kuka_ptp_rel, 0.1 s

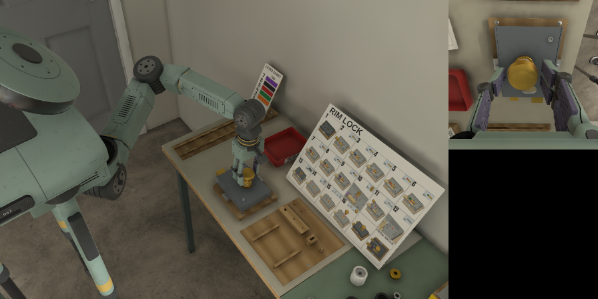R joints -36 109 81 114 69 90 16, 619 -178 103, 0 0 -100, -100 10 0, 56. Torso joints 546. Base. Camera 21 -814 1106, 43 55 -72, 77 -63 -1

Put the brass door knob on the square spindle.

PTP_REL {A1 -0.07, A2 0.99, A3 -1.49, A4 -0.87, A5 -1.47, A6 1.17, A7 0.34}
